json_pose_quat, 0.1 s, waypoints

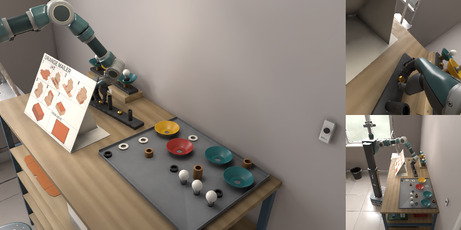R 127 -641 39, 0 0 -100, 91 42 0, 14, tips 14 31 125, 23 61 125, 6 59 125, -10 42 56, -22 42 51. Base. Camera -1231 -329 787, 76 -40 -52, -45 -89 3
{"arm": {"position": [0.127, -0.641, 0.039], "rotation": [0.001, -0.540, -0.842, -0.001], "gripper": 0.014, "thumb": [0.014, 0.031, 0.125], "index": [0.023, 0.061, 0.125], "middle": [0.006, 0.059, 0.125], "ring": [-0.010, 0.042, 0.056], "little": [-0.022, 0.042, 0.051]}, "base": [0.000, 0.000, 0.000]}

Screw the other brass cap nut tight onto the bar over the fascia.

{"arm": {"position": [0.126, -0.639, 0.038], "rotation": [0.001, -0.538, -0.843, 0.000], "gripper": 0.019, "thumb": [0.015, 0.028, 0.125], "index": [0.023, 0.065, 0.125], "middle": [0.005, 0.063, 0.125], "ring": [-0.009, 0.042, 0.057], "little": [-0.022, 0.041, 0.052]}, "base": [0.000, 0.000, 0.001]}
